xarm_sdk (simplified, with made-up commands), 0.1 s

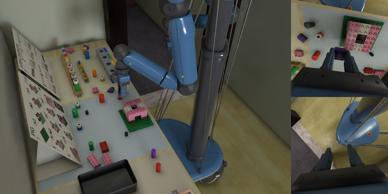R 71 -219 88, -19 -1 -98, -9 100 0, 46. L 304 173 119, 4 4 -100, -48 88 2, 30. Base. Camera 50 1237 1056, 10 -74 -67, -99 -13 0
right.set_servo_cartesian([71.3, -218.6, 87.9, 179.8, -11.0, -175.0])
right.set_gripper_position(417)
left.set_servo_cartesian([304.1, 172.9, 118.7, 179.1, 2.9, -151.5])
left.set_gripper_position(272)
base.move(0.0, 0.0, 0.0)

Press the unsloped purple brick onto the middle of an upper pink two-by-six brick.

right.set_servo_cartesian([71.5, -218.2, 88.0, 179.9, -11.0, -175.0])
left.set_servo_cartesian([274.0, 171.1, 109.6, 179.6, 0.6, -150.5])
left.set_gripper_position(1)
